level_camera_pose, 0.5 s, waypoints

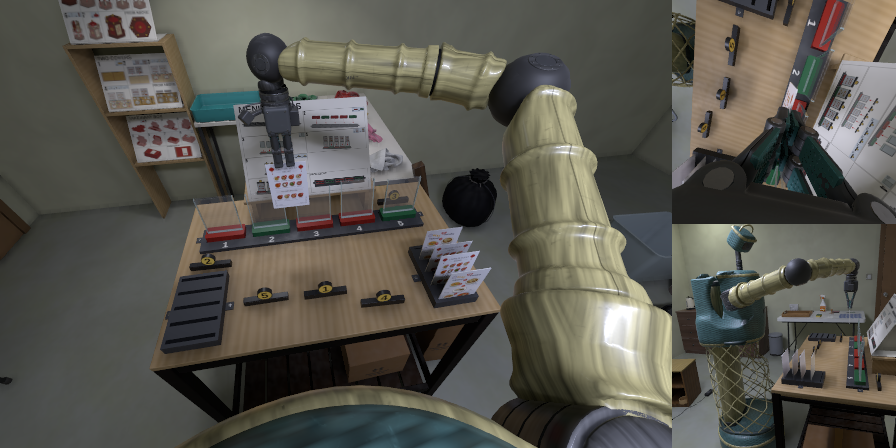R -134 384 637, 1 100 -1, -17 1 99, 1. Base. Head -19 44. Camera 673, 0 69 72, 100 0 0
R466596409501600499483501599001 B500500500 E500500

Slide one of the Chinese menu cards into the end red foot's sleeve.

R417586414500600500484500599000
